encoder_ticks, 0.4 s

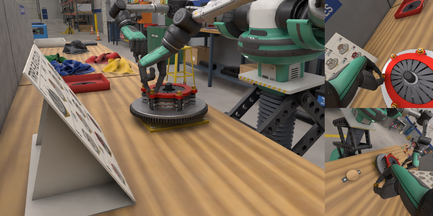R joints 112 63 -104 87 134 -90 -92, 461 -275 161, 0 1 -100, -42 91 1, 1, tips 16 34 124, 16 57 125, 7 45 63, -10 43 56, -22 42 50. L joints 124 37 -121 110 76 -42 50, 519 43 121, 0 0 -100, -85 52 1, 0, tips 17 -37 124, 16 -60 125, 6 -44 64, -10 -41 57, -22 -41 51. Torso joints 231. Base. Camera 796 821 342, -35 -88 -32, -93 37 -1
3320,2766,870,3041,3570,1025,999,1,16,34,124,16,57,125,7,45,63,-10,43,56,-22,42,50,3460,2474,668,3304,2907,1573,2622,0,17,-37,124,16,-60,125,6,-44,64,-10,-41,57,-22,-41,51,231,0,0,2048

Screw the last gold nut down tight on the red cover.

3332,2740,848,3013,3572,946,886,0,18,48,120,18,43,121,7,44,63,-10,42,56,-22,41,51,3342,2523,783,3188,3275,1582,1901,1,16,-49,120,18,-45,120,6,-45,63,-10,-42,56,-22,-42,51,230,0,0,2048
